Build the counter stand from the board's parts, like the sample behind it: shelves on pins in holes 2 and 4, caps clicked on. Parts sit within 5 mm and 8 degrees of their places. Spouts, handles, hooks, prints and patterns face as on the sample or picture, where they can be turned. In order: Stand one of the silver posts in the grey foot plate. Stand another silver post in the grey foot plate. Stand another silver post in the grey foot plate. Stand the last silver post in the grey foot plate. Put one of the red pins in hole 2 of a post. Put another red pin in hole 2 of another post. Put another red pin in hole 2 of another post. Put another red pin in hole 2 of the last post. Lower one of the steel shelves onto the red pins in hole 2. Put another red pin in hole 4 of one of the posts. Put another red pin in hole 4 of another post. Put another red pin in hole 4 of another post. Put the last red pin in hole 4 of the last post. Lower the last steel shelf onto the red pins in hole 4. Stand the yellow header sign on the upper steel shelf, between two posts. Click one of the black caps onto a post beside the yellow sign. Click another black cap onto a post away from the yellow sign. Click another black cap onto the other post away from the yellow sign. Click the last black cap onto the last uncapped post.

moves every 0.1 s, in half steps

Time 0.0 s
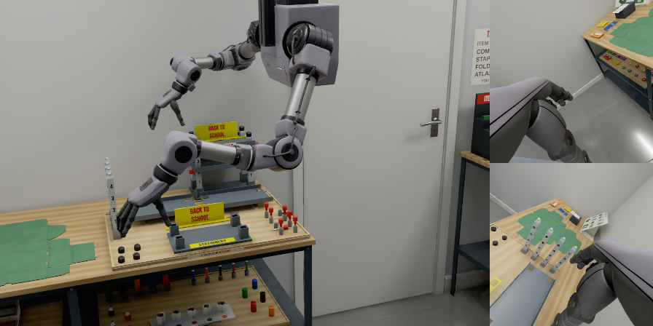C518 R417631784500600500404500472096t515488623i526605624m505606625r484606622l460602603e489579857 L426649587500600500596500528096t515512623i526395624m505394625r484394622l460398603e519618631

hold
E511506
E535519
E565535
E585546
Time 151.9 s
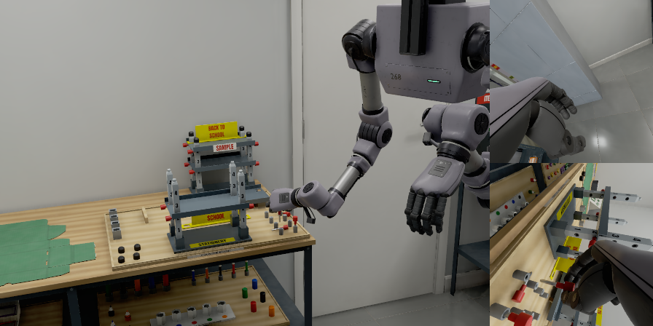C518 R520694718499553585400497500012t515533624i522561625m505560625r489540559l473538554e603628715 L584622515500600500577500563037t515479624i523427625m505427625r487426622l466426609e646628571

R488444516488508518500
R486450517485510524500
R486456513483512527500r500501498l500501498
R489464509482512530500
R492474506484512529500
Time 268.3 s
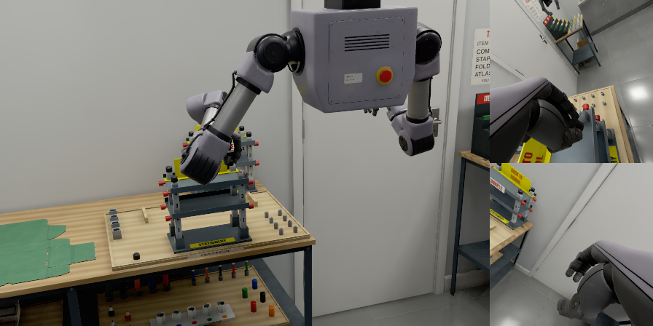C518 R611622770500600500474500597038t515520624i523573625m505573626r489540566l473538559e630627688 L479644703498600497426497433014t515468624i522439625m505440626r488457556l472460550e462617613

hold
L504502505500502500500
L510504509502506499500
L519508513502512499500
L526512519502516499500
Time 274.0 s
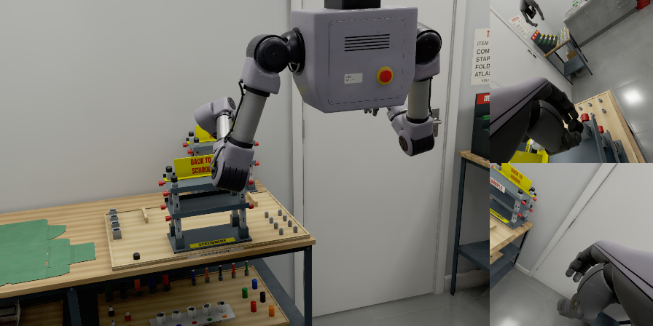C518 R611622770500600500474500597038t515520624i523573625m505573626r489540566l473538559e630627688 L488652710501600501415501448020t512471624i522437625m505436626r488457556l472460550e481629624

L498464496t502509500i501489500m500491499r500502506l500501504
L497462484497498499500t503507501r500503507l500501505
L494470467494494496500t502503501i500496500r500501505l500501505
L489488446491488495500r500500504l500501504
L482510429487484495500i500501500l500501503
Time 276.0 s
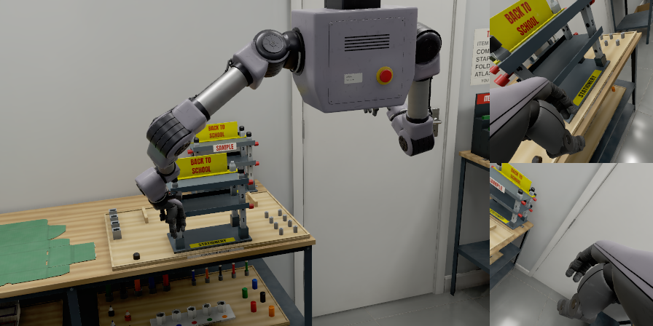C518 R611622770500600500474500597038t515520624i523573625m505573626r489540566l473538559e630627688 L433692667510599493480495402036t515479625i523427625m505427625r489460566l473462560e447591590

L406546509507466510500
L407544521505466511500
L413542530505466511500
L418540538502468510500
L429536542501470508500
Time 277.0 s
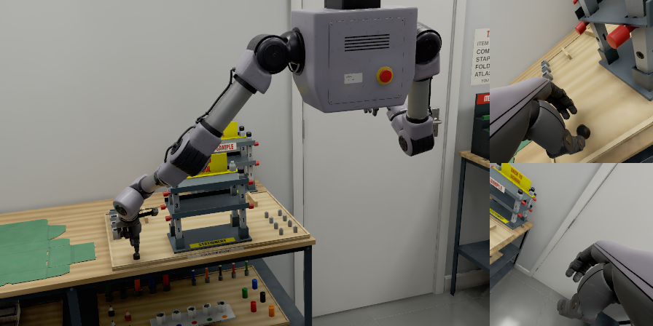C518 R611622770500600500474500597038t515520624i523573625m505573626r489540566l473538559e630627688 L397709682501600500527500404036t515479625i523427625m505427625r489460566l473462560e455613620

hold
L501500502
hold
hold
hold
L500504500
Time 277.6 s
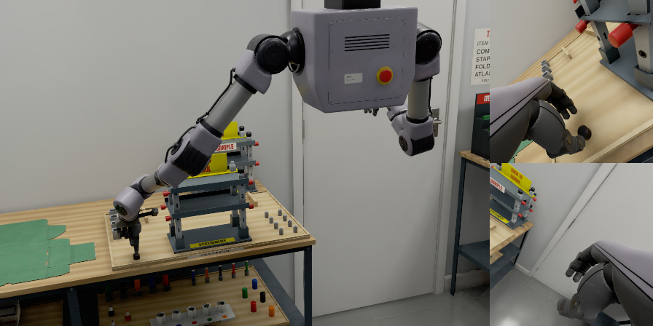C518 R611622770500600500474500597038t515520624i523573625m505573626r489540566l473538559e630627688 L397709682500600500527500404036t515479625i523427625m505427625r489460566l473462560e455613621

L499510498
L499518498
L499524498
L500526500
L500524500t500497499i500501500m500501500
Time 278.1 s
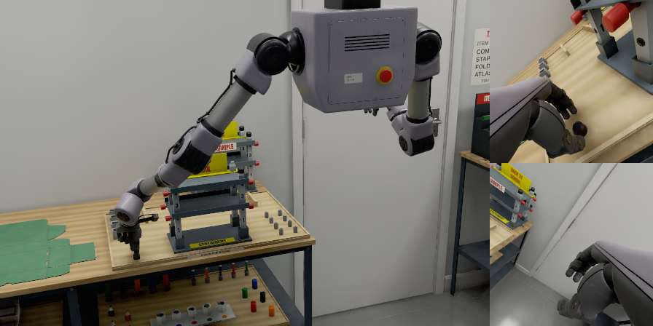C518 R611622770500600500474500597038t515520624i523573625m505573626r489540566l473538559e630627688 L397714682500600500527500404036t515479625i523427625m505427625r489460566l473462560e455614627

L500516500t500494500i500504500m500505500
L501510502
Lt500496500i500504500m500505500
L500502500t500495500i500504500m500505500
Lt500495500i500504500m500505500
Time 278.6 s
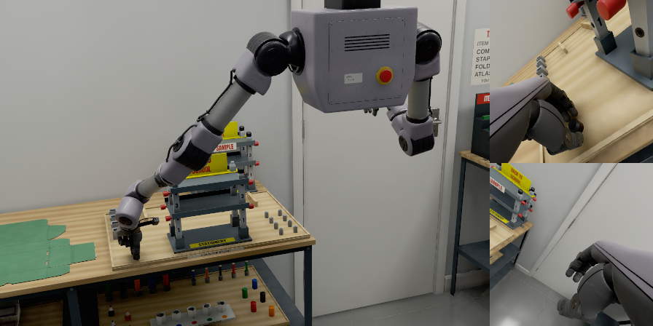C518 R611622770500600500474500597038t515520624i523573625m505573626r489540566l473538559e630627688 L397717682500600500527500404024t515472624i522433625m505434625r489460566l473462560e455614633

Li500504500m500505500
Lt500496500i500504500m500505500
Lt501500500i500504500m500499500
L500498500t500498499i500500501m500501499
L500494500t502484495i500506498m500507497r500500499l500500499
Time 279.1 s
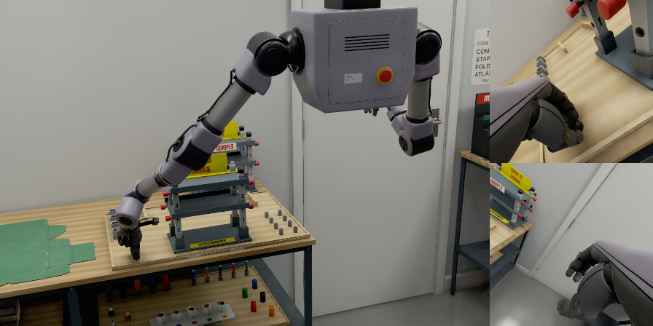C518 R611622770500600500474500597038t515520624i523573625m505573626r489540566l473538559e630627688 L397717682500600500527500404019t515471625i522436626m505437625r489460566l473462560e455614632

L499488498t503472490i499512496m500513495r500500497l500500497
L501476497t503472489i499514495m500514494
L504466494i499514495r500500497
L515456485498502501500m500514494r500500497l500500498
L526452475499504503500t503470487i499516494m500516493l500500498
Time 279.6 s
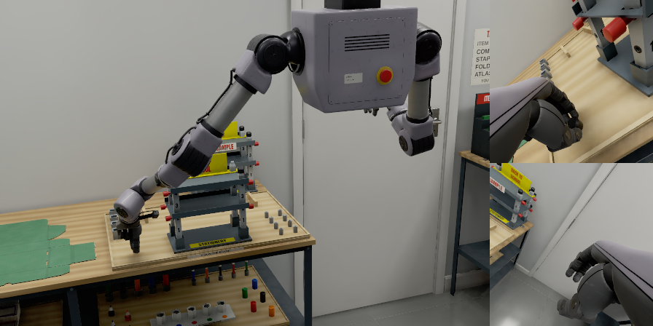C518 R611622770500600500474500597038t515520624i523573625m505573626r489540566l473538559e630627688 L398709681499600499527499404014t515467624i522437625m505438625r489460562l473462556e456613618

L547452462497510503500t504468485i499517493m500517492r500500497l500500498
L561454456495514502500t504465483i498519492m500518491l500500498
L575454456494516501500t505464482r500499497l500499498
L582454462492516501500l500499498
L587454470491516500500r500499498l500499498
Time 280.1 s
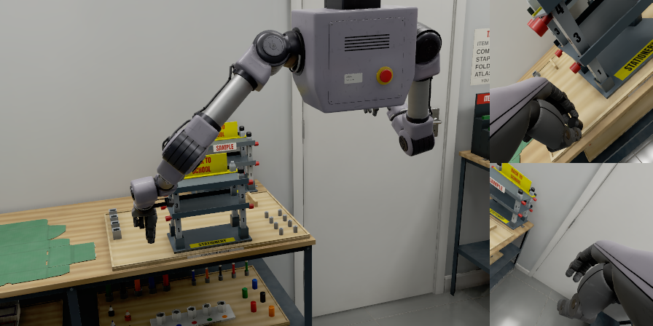C518 R611622770500600500474500597038t515520624i523573625m505573626r489540566l473538559e630627688 L415696670496600494515494401014t514466624i522437625m505438625r488459558l473461553e454601591

L590454480490516498500
L589452489489514496500
L590452496489514496500i498520492m500519490r500499499l500499499
L589450504490512493500
L585448511490510493500
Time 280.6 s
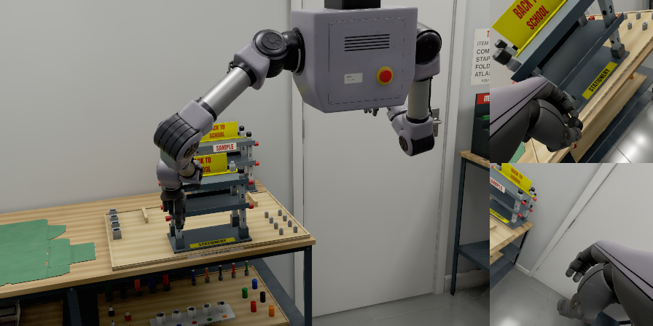C518 R611622770500600500474500597038t515520624i523573625m505573626r489540566l473538559e630627688 L440682667497599485502485401014t514466624i522437625m505438625r488458556l472460551e452589581

L581446519492510492500
L578444524496508491500
L572442534499508492500
L570440541500508491500
L563440549505508491500
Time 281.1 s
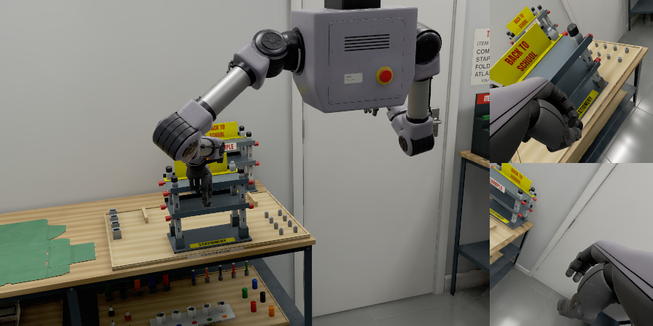C518 R611622770500600500474500597038t515520624i523573625m505573626r489540566l473538559e630627688 L461667675502598482493482402014t514466624i522437625m505438625r488458556l472460551e452590582

L555438555510508493500
L548440564512508497500
L544446570512508497500
L540450576514510498500
L534452581516510502500
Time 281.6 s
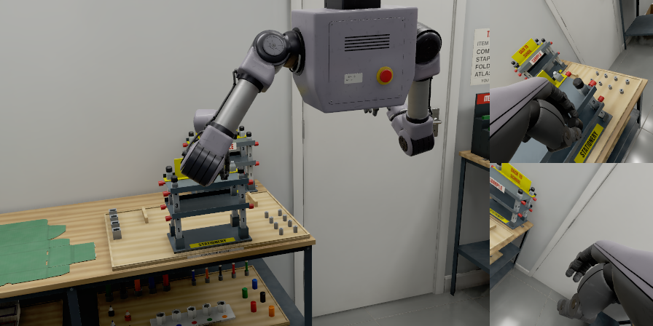C518 R611622770500600500474500597038t515520624i523573625m505573626r489540566l473538559e630627688 L475651693505600493484494401014t514466624i522437625m505438625r488458556l472460551e467613592

L531462585512510503500
L529470592512510503500
L523480597508508503500
L517490593504506505500
L511500594
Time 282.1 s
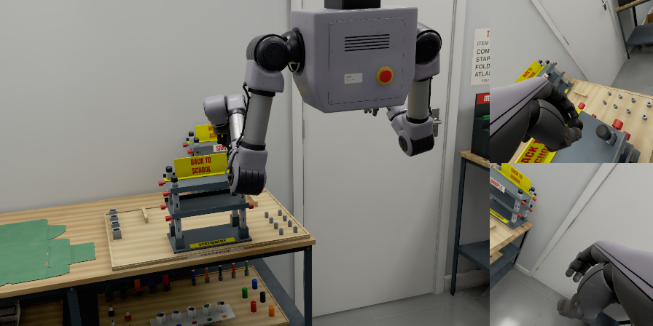C518 R611622770500600500474500597038t515520624i523573625m505573626r489540566l473538559e630627688 L481644719502600502476502403014t514466624i522437625m505438625r488458556l472460551e495632627

L503510586499502503500
L495516568497500503500
L492518552496498502500
L492516532
L493510518
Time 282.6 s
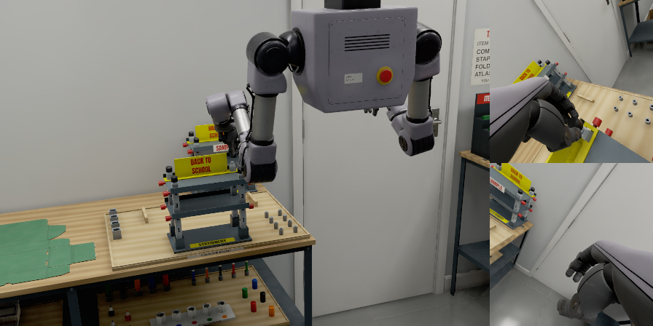C518 R611622770500600500474500597038t515520624i523573625m505573626r489540566l473538559e630627688 L481647736501600500476500403014t514466624i522437625m505438625r488458556l472460551e502632646

hold
L499502503
hold
hold
L499500498
L498502496502500499500
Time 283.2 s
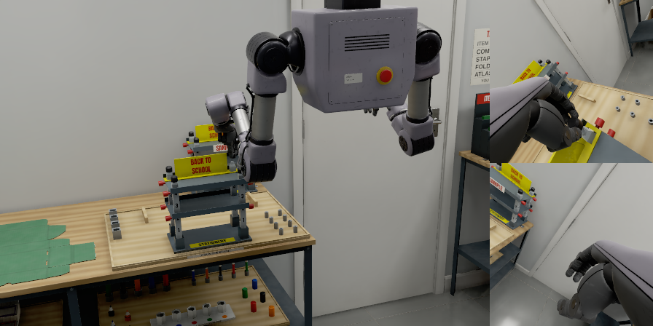C518 R611622770500600500474500597038t515520624i523573625m505573626r489540566l473538559e630627688 L480648737500600500476500403014t514466624i522437625m505438625r488458556l472460551e502632647

L498504495503500497500
L497506493504500494500t506465483
L498506495
L498510496
L499512498502500499500
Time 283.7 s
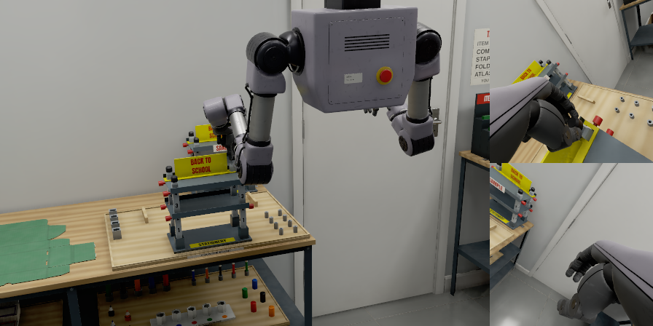C518 R611622770500600500474500597038t515520624i523573625m505573626r489540566l473538559e630627688 L480650736503600502476503403014t515467624i522437625m505439625r488458556l472460551e499632643

L499514498
L500512500
L501506502
hold
hold
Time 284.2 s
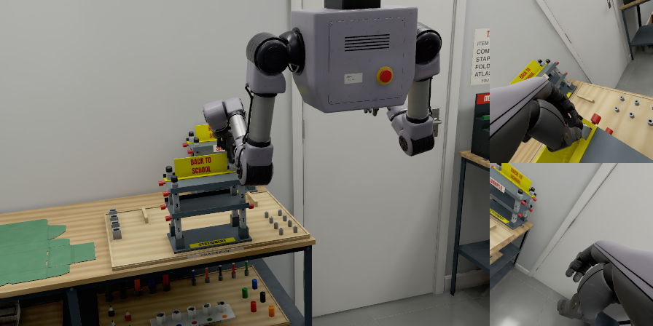C518 R611622770500600500474500597038t515520624i523573625m505573626r489540566l473538559e630627688 L480652736503600503476504403014t515467624i522437625m505439625r488458556l472460551e499632641

hold
L500504500t506460478i498523490m500522489
L500506500t508453470i498528486m500526485
L501510497t508452469
L502514495i498529486m500526484
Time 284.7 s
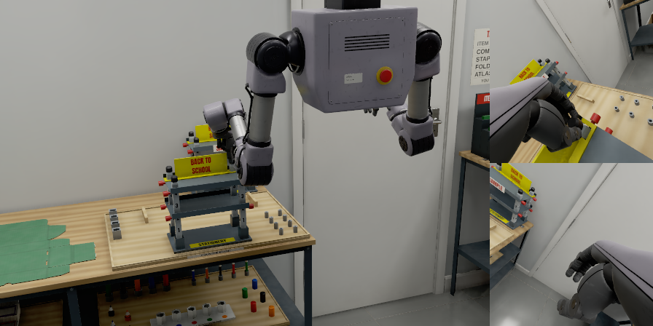C518 R611622770500600500474500597038t515520624i523573625m505573626r489540566l473538559e630627688 L480653736503600503476504403013t515466624i522437625m505439625r488458556l472460551e499632641

L501518493
L503524492
L503526492
L502526490t509451467i498527487m500526485
hold
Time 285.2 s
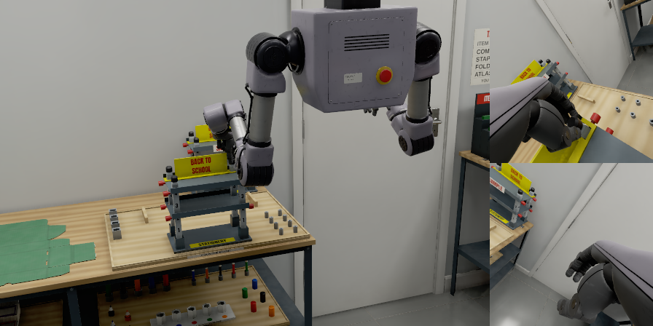C518 R611622770500600500474500597038t515520624i523573625m505573626r489540566l473538559e630627688 L479654736503600505476505403013t514466624i522437625m505439625r488458556l472460551e499632640

hold
L503520492
L504514494
L501506497
L500498500
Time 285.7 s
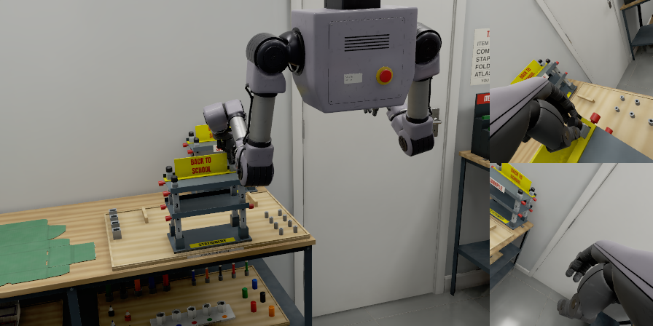C518 R611622770500600500474500597038t515520624i523573625m505573626r489540566l473538559e630627688 L480653735503600504476505403013t513465623i522437625m505438625r488458556l472460551e499632640

L501494502
L501492502
hold
hold
hold
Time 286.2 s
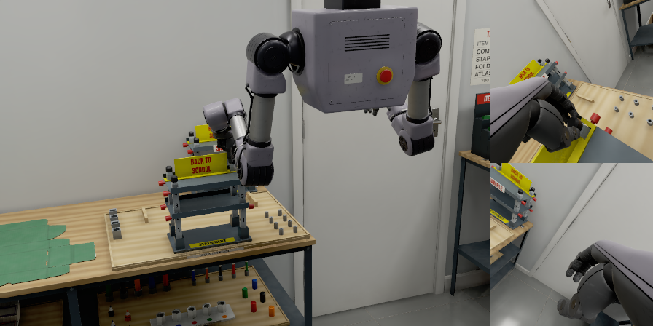C518 R611622770500600500474500597038t515520624i523573625m505573626r489540566l473538559e630627688 L480653735503600503476504403013t512465623i522437625m505438625r488458556l472460551e499632641

L498498501
L498500501t508461479i498521492m500521489
L500502500t503485495i499507498m500508497
L500502500t500501500i500499500m500500501
Lm500499500
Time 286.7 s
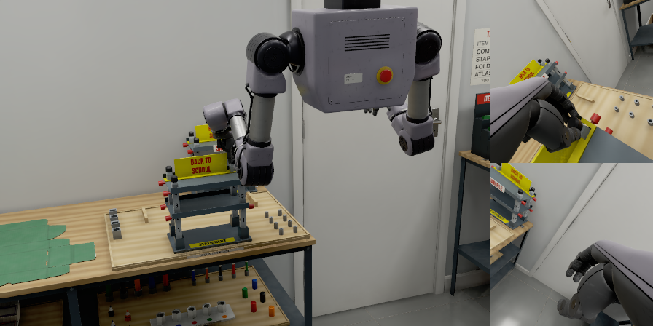C518 R611622770500600500474500597038t515520624i523573625m505573626r489540566l473538559e630627688 L480653736503600503476504403016t513467624i522436625m505437626r488458556l472460551e499632641

Li500499500
L499496498t500499499i500499500m500499499
L499490498t500501500i500497500m500498500
L500478500t501507500i501493500m500494500r500501503l500501502
L500466500t502512500i501490499m500490499r500502506l500501504
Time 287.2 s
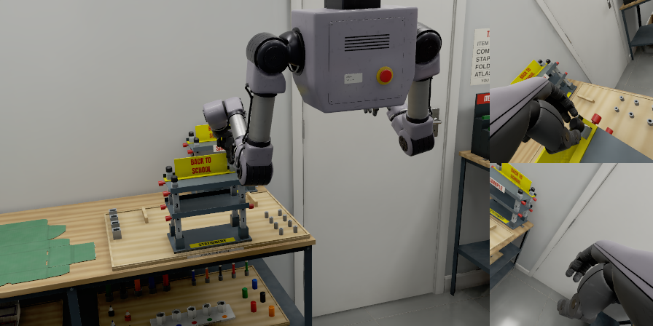C518 R611622770500600500474500597038t515520624i523573625m505573626r489540566l473538559e630627688 L480651735503600503476504403023t513470624i522431625m505433626r488458556l472460551e499632642

L497450499t502509501i501493500m500493500r500502506l500501505
L497438499i500498500m500498500r500501506l500501505
L498426501r500500504l500501504
L500420500t501502500i500500501m500499500r500500503l500501503
L500424500t501505500i500496500m500495500
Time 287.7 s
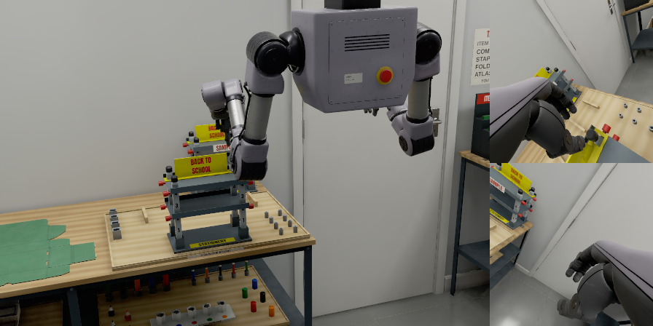C518 R611622770500600500474500597038t515520624i523573625m505573626r489540566l473538559e630627688 L479635735503600503476504403038t514479625i523425625m505427625r489460565l473462558e495630649

L500436500t500509500i501492500m500491500
L500454500t500510500i501491500m500490500
L500472500i501494500
L500488500m500497500
hold
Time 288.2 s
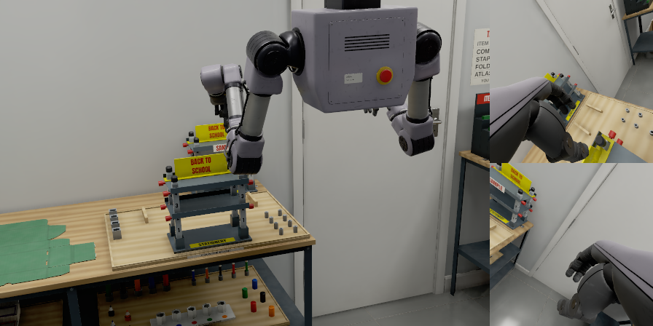C518 R611622770500600500474500597038t515520624i523573625m505573626r489540566l473538559e630627688 L479622735503600503476504403059t515490625i524416625m505416625r489460566l473462559e492628655

L500500500
hold
hold
hold
hold
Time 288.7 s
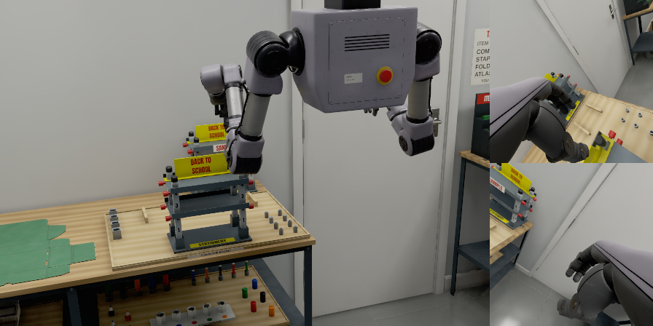C518 R611622770500600500474500597038t515520624i523573625m505573626r489540566l473538559e630627688 L479622735503600503476504403060t515491625i524415625m505416625r489460566l473462559e491628655

hold
hold
hold
hold
hold
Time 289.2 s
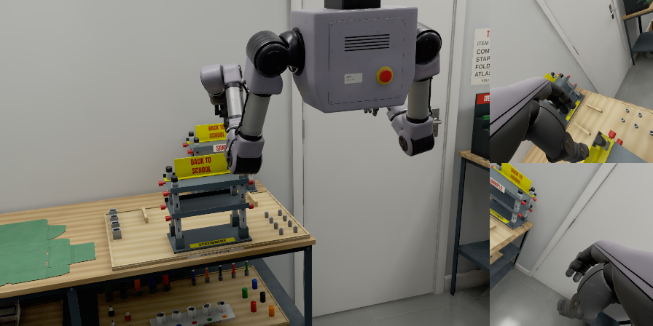C518 R611622770500600500474500597038t515520624i523573625m505573626r489540566l473538559e630627688 L479622735503600503476504403060t515491625i524415625m505416625r489460566l473462559e491628655

done
